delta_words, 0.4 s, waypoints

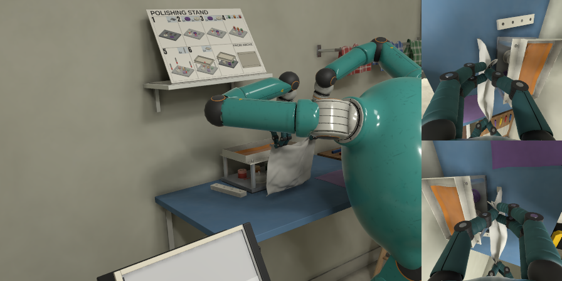R 368 345 1573, -18 94 29, 51 34 -79, 0, tips 0 3 143, 12 16 145, -12 14 146. L 216 342 1477, -17 94 29, -48 -34 81, 0, tips 0 -3 143, 12 -17 146, -12 -15 146. Base. Camera 558, -2 21 98, 100 7 0

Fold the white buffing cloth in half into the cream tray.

R left 6 up 39 away 14 tipaway 6 tipleft 4t500504498i500497499m500495498 L left 6 up 39 away 14 tipaway 6 tipleft 4t500495497i500505499m500504499 B500500500
